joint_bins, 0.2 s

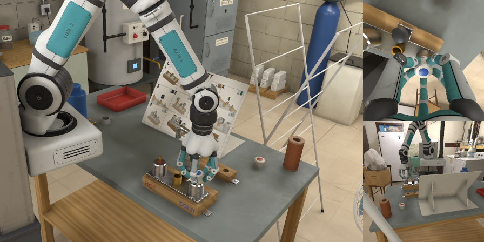R joints 37 21 125 0 33 72, 398 -251 970, 0 0 -100, -32 -95 0, 35, tips 0 -23 146, 23 -7 145, 16 21 146, -16 22 146, -25 -8 146. Torso joints 756. Base. Camera -242 -914 1609, 58 68 -45, 78 -62 6

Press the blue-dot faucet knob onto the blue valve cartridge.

128 126 128 128 130 128 33 128 128 128 128 128 128 128 128 128 128 128 128 128 128 128 128 128 128 128
